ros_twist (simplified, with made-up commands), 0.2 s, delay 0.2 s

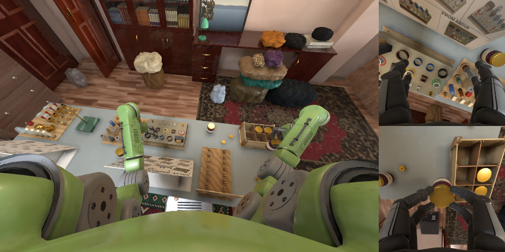R 414 -502 203, -1 1 -100, 100 -10 -1, 31, tips 19 -23 146, 18 24 146, -18 23 145, -18 -23 146. L 451 283 167, 0 0 -100, -32 95 0, 126, tips 18 74 147, 18 -74 147, -18 -74 147, -18 74 147. Base. Camera 101 0 874, 52 1 -85, 2 -100 0

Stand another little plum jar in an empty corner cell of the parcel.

right_twist: {linear: {x: 0.122, y: -0.087, z: -0.022}, angular: {x: 0.00, y: 0.00, z: 0.00}}
right_gripper: {position: 0.016}
right_thumb: {thumb_x: 0.000, thumb_y: 0.000, thumb_z: 0.000}
right_index: {index_x: 0.000, index_y: 0.000, index_z: 0.000}
right_middle: {middle_x: 0.000, middle_y: 0.000, middle_z: 0.000}
right_ring: {ring_x: 0.000, ring_y: 0.000, ring_z: 0.000}
left_twist: {linear: {x: 0.000, y: 0.000, z: 0.000}, angular: {x: 0.00, y: 0.00, z: 0.00}}
left_gripper: {position: 0.126}
left_thumb: {thumb_x: 0.000, thumb_y: 0.000, thumb_z: 0.000}
left_index: {index_x: 0.000, index_y: 0.000, index_z: 0.000}
left_middle: {middle_x: 0.000, middle_y: 0.000, middle_z: 0.000}
left_ring: {ring_x: 0.000, ring_y: 0.000, ring_z: 0.000}
cmd_vel: {linear: {x: 0.000, y: 0.000}, angular: {z: 0.00}}
